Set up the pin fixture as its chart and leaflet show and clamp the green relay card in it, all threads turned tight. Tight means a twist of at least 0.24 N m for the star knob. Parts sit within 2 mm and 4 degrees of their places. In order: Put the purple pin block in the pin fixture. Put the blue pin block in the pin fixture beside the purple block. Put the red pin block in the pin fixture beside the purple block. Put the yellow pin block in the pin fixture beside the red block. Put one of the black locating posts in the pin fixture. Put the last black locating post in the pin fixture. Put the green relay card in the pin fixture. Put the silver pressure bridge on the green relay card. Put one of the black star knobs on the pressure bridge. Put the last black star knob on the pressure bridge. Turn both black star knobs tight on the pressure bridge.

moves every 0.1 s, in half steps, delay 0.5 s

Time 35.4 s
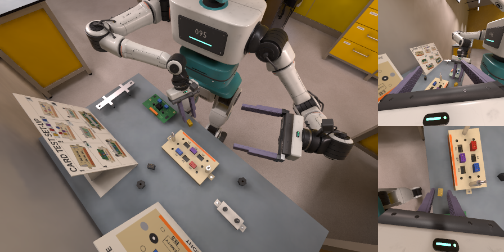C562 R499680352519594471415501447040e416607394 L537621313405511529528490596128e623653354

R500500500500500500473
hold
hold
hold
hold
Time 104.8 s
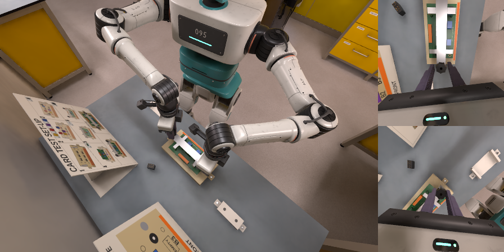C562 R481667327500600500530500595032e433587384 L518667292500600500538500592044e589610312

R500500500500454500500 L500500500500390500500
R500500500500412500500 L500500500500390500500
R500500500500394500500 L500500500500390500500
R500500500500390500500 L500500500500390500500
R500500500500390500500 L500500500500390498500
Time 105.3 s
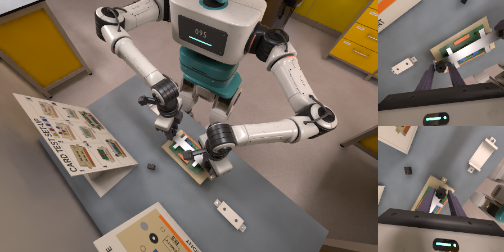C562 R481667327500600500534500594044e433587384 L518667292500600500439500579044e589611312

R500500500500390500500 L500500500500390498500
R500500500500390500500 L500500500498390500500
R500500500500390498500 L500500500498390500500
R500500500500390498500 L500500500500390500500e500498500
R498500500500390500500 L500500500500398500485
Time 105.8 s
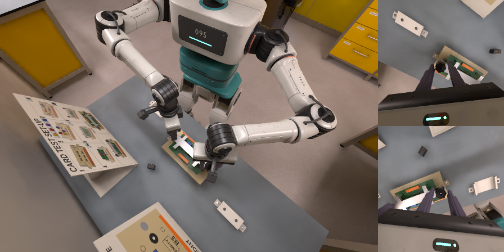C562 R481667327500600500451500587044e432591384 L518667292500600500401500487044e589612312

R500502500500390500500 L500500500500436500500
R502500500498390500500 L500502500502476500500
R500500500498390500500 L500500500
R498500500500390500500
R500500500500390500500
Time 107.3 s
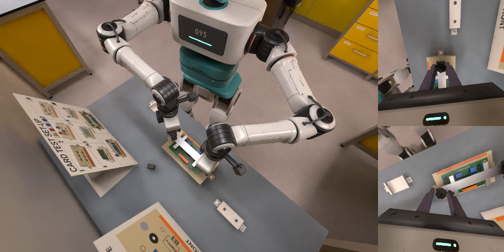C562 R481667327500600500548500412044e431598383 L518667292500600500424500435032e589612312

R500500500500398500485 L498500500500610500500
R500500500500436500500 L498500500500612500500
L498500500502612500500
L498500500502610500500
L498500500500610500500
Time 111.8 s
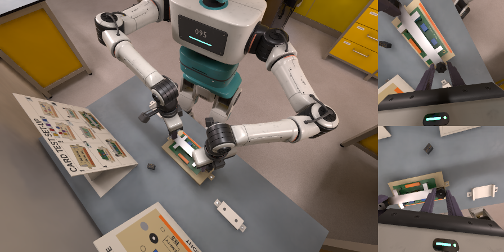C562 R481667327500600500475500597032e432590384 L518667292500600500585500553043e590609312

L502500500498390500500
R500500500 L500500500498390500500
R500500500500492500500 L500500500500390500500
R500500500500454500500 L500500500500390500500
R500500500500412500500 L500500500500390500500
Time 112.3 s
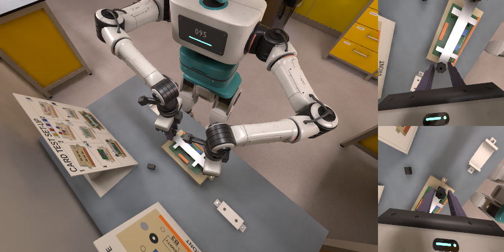C562 R481668327500600500534500594043e433588384 L518667292500600500497500600043e589610312

R500500500500394498500 L498500500500390500500e500498500
R500500500500390500500 L500502500500390500500
R500502500500390500500 L500500500498390500500
R502500500500390500500 L500500500500390500500
R500500500500390500500 L500500500500390500500
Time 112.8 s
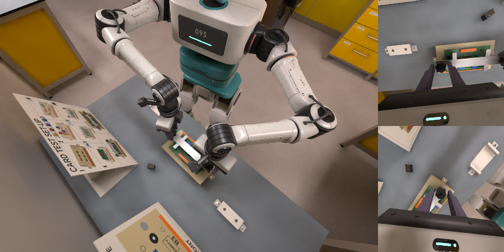C562 R481668327500600500511500599043e432590384 L518667292500600500412500548043e589612312

R500500500500390500500 L500500500500388500500
R500500500500390500500 L500500500500390500500
R500500500500390500500 L500500500500398500485
R500500500500390498500 L500500500500436500500
R500500500500390498500 Le502494500
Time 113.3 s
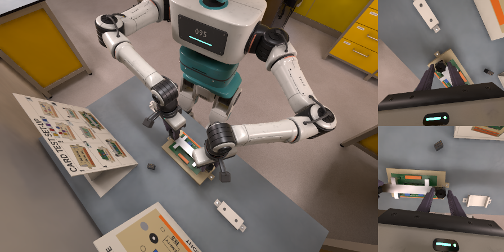C562 R481667327500600500420500560043e432593383 L518667292500600500414500448043e589612312

R498500500500390500500 L500500500500496498500
R500500500500390500500 L500500500
R502500500500390500500
R500500500500390498500 L500500500502508500500
R500500500500390498500 L500500500502548500495
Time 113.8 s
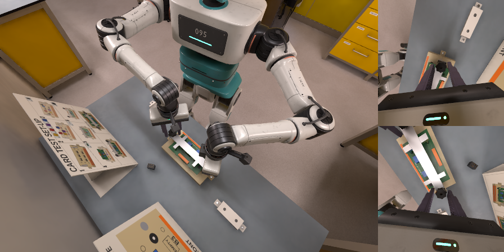C562 R481668327501600501408501461043e431596383 L518667292500600500478500402043e589613312

R498500500500390500500 L500500500500588500500
R500500500498390500500 L500500500500606500500
R500500500500390500500 L500500500500610500500
R500500500500390500500 L500500500500610500500
R502500500500390500500 L500500500500610500500
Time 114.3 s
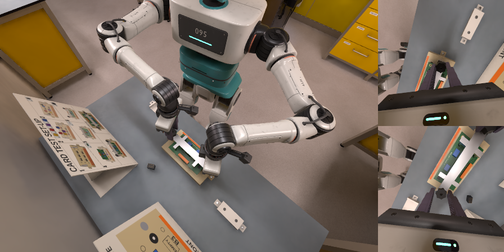C562 R481667327500600501478501403043e432597383 L518667292500600500477500403032e589612312

R500502500500390500500 L498500500500610500500
R500502500500390500500 L498500500500610500500
R500500500500390500500 L498500500500610500500
R498500500500396500486 L498500500500612500500
R498500500500436500500 L498500500500612500500
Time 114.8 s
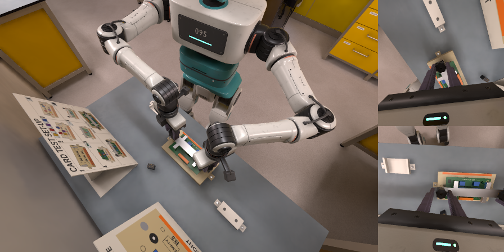C562 R481667327500600500580500439043e431599383 L518667292500600500404500472032e590612312

R500500500500478500500 L498500500500610500500
L498500500500610498500e496490498
R500500500500500500495 L498500500500610498500
L498500500500610500500
R500500500500508500500 L498500502500612500500
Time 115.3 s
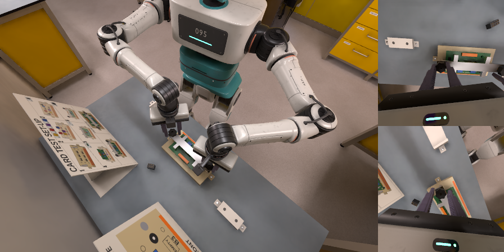C562 R481668327500600500595500532043e431600383 L518667292500600500428500569032e590611312

R500500500500546500500 L498500502500612500500
R500500500500588500500e502486500 L498500502502610500500
R500500500500608500500 L498500502502610500500
R500500500500610500500 L498500502502610500500
R500500500500610500500 L498500502502610500500
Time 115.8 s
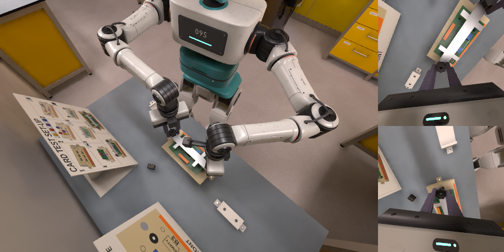C562 R481668327500600500593500536032e431601383 L518667292500600500512500599032e590610312

R498500500500610500500 L498500502502612500500
R498500500500610500500 L498500502500612500500e500494500
R498500500502610500500 L498500502500610500500
R498500500502610500500 L500500502500610500500
R498500500502612500500 L500500502500602498511
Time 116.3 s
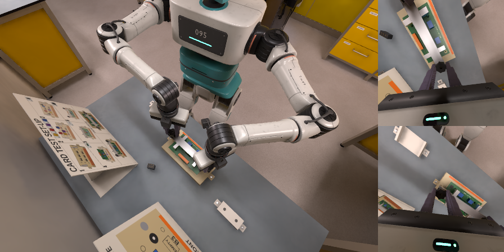C562 R481668327500600500588500453032e431598383 L518667292500600500596500529032e590610312

R498500502502612500500 L500500502500564498500
R498500502502610500500 L500500502500524500500
R498500502502610500500
R498500502502602500500
R498500502502564500500
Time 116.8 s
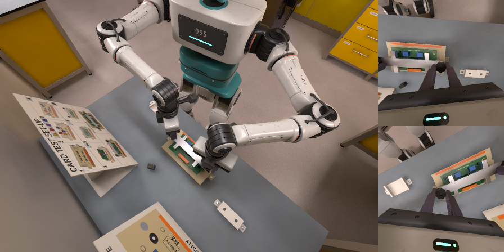C562 R481668327500600500504500400032e431597383 L518667292500600500574500433032e590610312

R498500502502524500500
hold
hold
hold
hold
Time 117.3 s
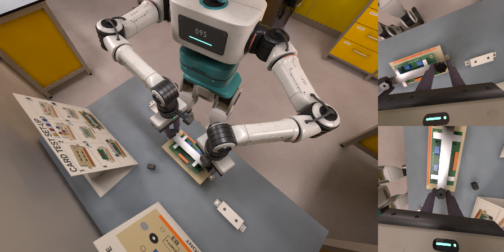C562 R481668327500600500419500441032e431595383 L518667292500600500559500419043e590610312

R500500502502544500500
R500500502502592500500 L498500500500492500500
R500500502502608500500 L498500500500456500500
R500500502502610500500 L500500500500418500500
R500500502500610500500 L502500500500402500500
R500500502500610500500 L500500500500398500500e502496500
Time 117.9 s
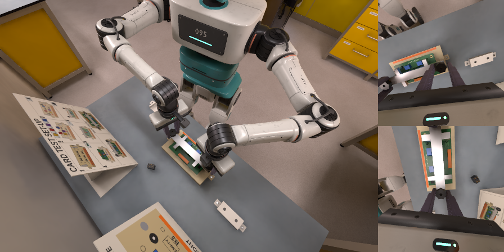C562 R481668327500600500414500449032e431595383 L518667292500600500560500420043e590610312

R500500502500610500500 L500500500500396500500
R500500502500610500500 L500500500500396500500
R502500502500610500500 L500500502500398500500
R502500502500610500500 L500500502500398500500
R502500502500610500500 L500500500500398500500
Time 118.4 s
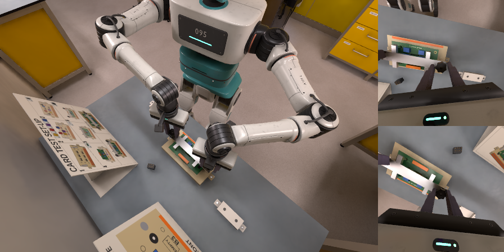C562 R481668327500600500417500555032e432593383 L518668292500600500597500478043e590610312

R502500502500602500511 L500500500500398500500
R502500500500564500500 L500500500500396500500
L500500500500396500500
R502500500500504500500 L500498500498398500500
L500500500498398500500e502494500
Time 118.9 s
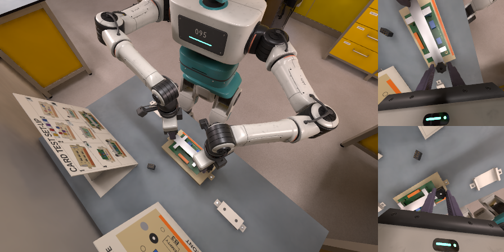C562 R481668327500600500506500600032e433590384 L518668292500600500573500568043e589610312

L500500500500398500500
R498500500500492500500 L500500500500398500500
R498500500500456500500 L500500500500396500500
R500500500500418498500 L500500500500396500500
R500500500500400498500 L500500500498398500500
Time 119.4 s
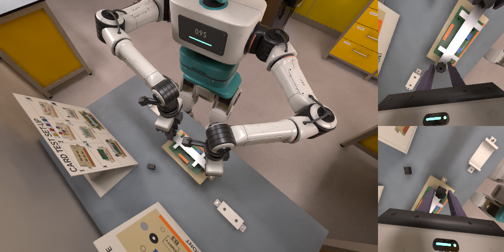C562 R481668327500600500534500594043e433589384 L518668292500600500485500599043e589611312

R498500500500398500500 L500500500498398500500
R500500500498398500500 L500500500500398500500
R502500500498396500500 L502500500500398500500
R500500500500396500500 L500500500500396500500
R500500500500398500500 L500500500500404500486
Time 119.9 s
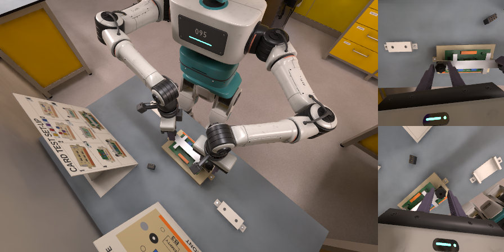C562 R481668327501600500483500599043e432591384 L518667292500600500410500543043e589611312

R500500500500398500500 L500500500500440500500
R498500500500398500500
R500500500500398500500 L500500500
R500500500500396500500 L500500500500500500500
R500500500500396500500
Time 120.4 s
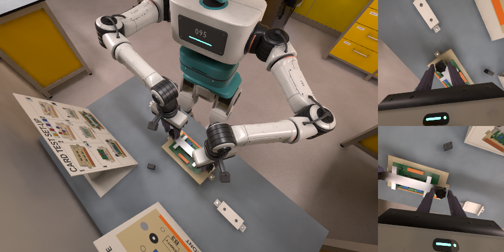C562 R481668327501600500409501542043e432594383 L518667292500600500413500451043e589613312

R500500500500398500500 L500500500500508500495
R500500500500398498500 L500500500500544500500e502494500
R500500500500398498500 L500500500500582500500
R500500500500398500500 L500500500500600500500
R500500500500396500500 L500500500500602500500
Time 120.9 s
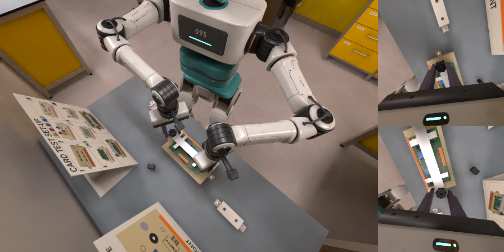C562 R481668327500600501415501448043e432596383 L518667292500600500418500443032e589613312

R500500500500396500500 L498500500500602500500
R498500500500398500500 L498500500500604500500
R500500500500398500500 L498500500500604500500
R500500498500398500500 L498500500500602500500
R500500498500398500500 L498500500500602500500
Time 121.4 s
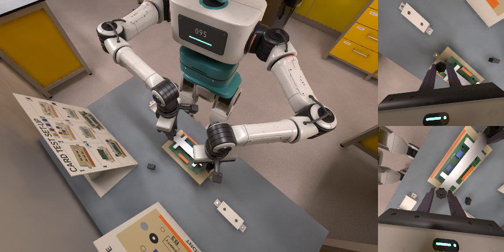C562 R481668327500600501485501401043e431598383 L518667292500600500400500501032e590612312

R500502500500404500486 L498500500500604500500
R498502502500440500500 L496500500500604500500e496488498
L496500500500604500500
R500500500500496500500 L496500500500604500500
L496500502500604500500
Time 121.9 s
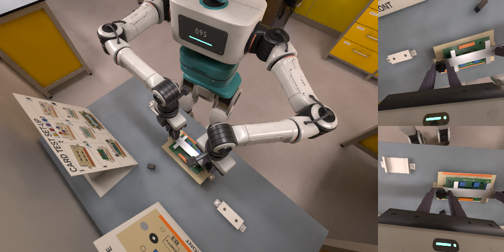C562 R481668327499600500580501439043e431599383 L518667292500600500452500588032e590611312

R500498500500500500495 L496500502500604500500
R500498500500508500500 L496500502500604500500
R500500500500544500500 L498500502500602500500
R498500500500582500500 L498500502500602500500
R498500500500600500500e502486500 L498500502500604500500
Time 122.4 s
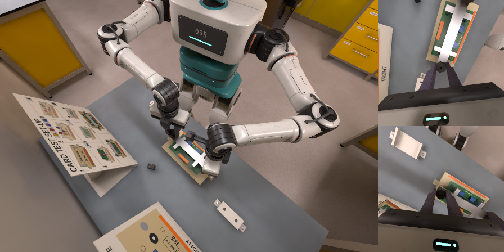C562 R481668327500600500593500463032e431600383 L518668292500600500547500588032e590610312

R498500500500604500500 L498500502500604500500
R498500500500604500500 L498500502500604500500
R498500500500602500500 L498500502500598500500
R498500502500602500500 L498500502500562500500
R498500502500604500500 L498500500500524500506
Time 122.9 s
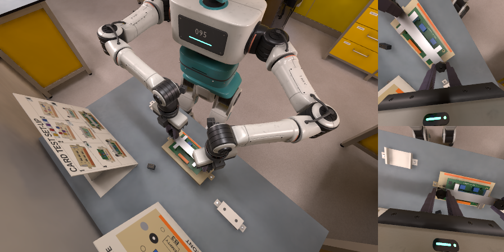C562 R481668327500600500563500422032e431598383 L518668292500600500599500512032e590610312

R498500502500604500500 L498500502500506500505
R498500502500604500500
R500500502500604500500 L498500502500502500500
R500500502500602500500
R500500502500602500500
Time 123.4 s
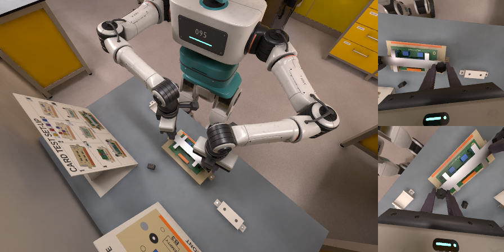C562 R481668327500600500471500404032e432597383 L518668292500600500586500449032e590610312

R500498502500602500500
R500498502500604500500
R500500502500604500500
R500500502500602500500
R500500502500602500500
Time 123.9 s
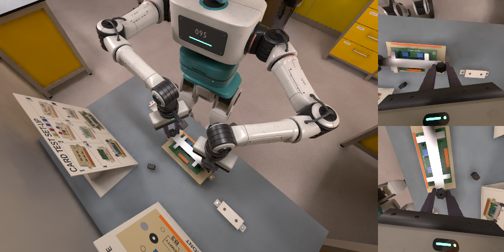C562 R481668327500600500404500471032e432595383 L518668292500600500586500449032e590610312

R500500502500604500500
R500500502500604500500
R500500502500604500500
R500500502500596500500e504484500
R498500500500562498500
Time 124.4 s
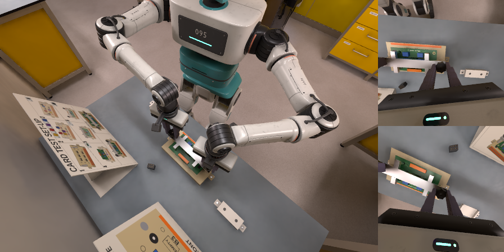C562 R481668327500600500422500563032e432593383 L518668292500600500586500449032e590610312

hold
R498498500500506500500
hold
R498498500500506500500 L498500502500506500500
R498498500500528500500 L498500502500526500500
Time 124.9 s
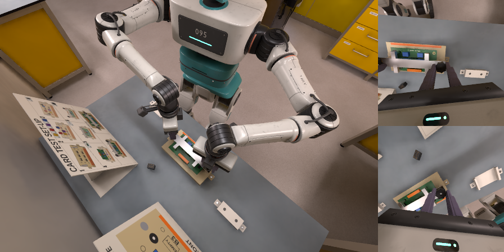C562 R481668327501600500494500600032e432590384 L518668292500600500586500448032e590610312

R498498500500550500500 L498500500500550500500
R500500502500560500500 L498500500500562500500
R502500500500558500500 L498500500500558500500
R502500500500536500500 L500500502500536500500
L498500502500514500500
